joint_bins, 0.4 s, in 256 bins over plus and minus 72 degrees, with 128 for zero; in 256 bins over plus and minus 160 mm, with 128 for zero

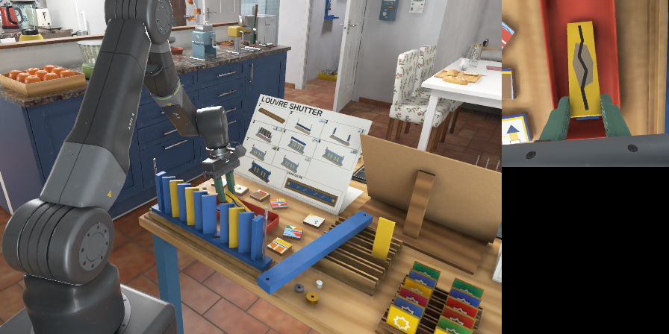R joints -10 52 84 -15 50 -58, 587 -16 863, -5 -21 -98, -98 20 0, 36. Torso joints 479. Base. Camera -245 -451 1429, 82 35 -45, 41 -91 3

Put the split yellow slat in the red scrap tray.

133 132 127 149 116 108 76 128 128 128 128
